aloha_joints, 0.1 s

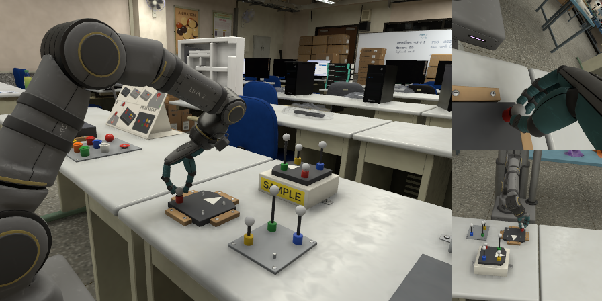R joints -8 25 -4 89 28 92 -137, 411 105 48, 0 0 -100, -72 69 -1, 13, tips 13 26 104, 18 53 105, 3 50 105. Torso joints 327. Base. Camera 34 -434 326, 67 69 -28, 72 -69 2
[-0.142, 0.431, -0.064, 1.559, 0.491, 1.611, -2.396, 0.16, 0.013, 0.026, 0.104, 0.018, 0.053, 0.105, 0.003, 0.050, 0.105, 0.327, 0.000, 0.000, 0.000]

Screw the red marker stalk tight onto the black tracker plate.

[-0.131, 0.370, -0.088, 1.648, 0.563, 1.516, -2.279, 0.00, 0.014, 0.036, 0.101, 0.017, 0.046, 0.104, 0.004, 0.048, 0.104, 0.327, 0.000, 0.000, 0.000]
